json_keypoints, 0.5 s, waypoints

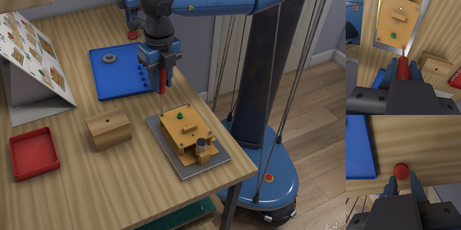R 20 -517 55, 0 0 -100, -69 -72 0, 30. L 447 -230 177, 0 0 -100, 82 -58 0, 27. Base. Camera 1045 14 723, -66 -23 -72, -34 94 0
{"right": {"points": [20.2, -516.4, 174.7, 37.4, -498.7, 54.6, 2.8, -534.7, 54.7]}, "left": {"points": [447.2, -230.7, 296.5, 465.8, -244.0, 176.4, 427.7, -216.9, 176.6]}, "base": [0.0, 0.0, 0.000]}

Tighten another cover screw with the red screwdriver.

{"right": {"points": [20.3, -516.5, 174.7, 37.4, -498.6, 54.6, 2.8, -534.7, 54.7]}, "left": {"points": [446.2, -230.5, 293.3, 452.4, -238.2, 173.2, 440.2, -221.9, 173.3]}, "base": [0.0, -0.1, 0.000]}
